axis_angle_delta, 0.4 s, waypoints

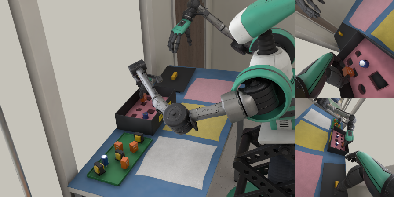R 518 -296 222, 0 0 -100, 41 91 0, 96, tips 15 -12 123, 21 106 124, 4 106 125, -13 107 122, -28 104 102. L 629 -18 76, 27 1 -96, 1 100 1, 12, tips 15 -28 124, 15 -66 125, 6 -45 63, -10 -43 56, -22 -42 51. Base. Camera -8 1250 849, 38 -78 -49, -92 -39 -8

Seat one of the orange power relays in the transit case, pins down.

right position: 0.0 0.0 0.0
left position: 0.0 0.0 -0.4; rotation: -0.92 0.06 -0.39 1.2; gripper: 0.0; thumb: 0.1 -1.3 -0.4; index: 0.3 1.3 -0.3; middle: 0.0 0.0 0.0; ring: 0.0 0.0 0.0; little: 0.0 0.0 0.0
base: 0.0 0.0 0.0
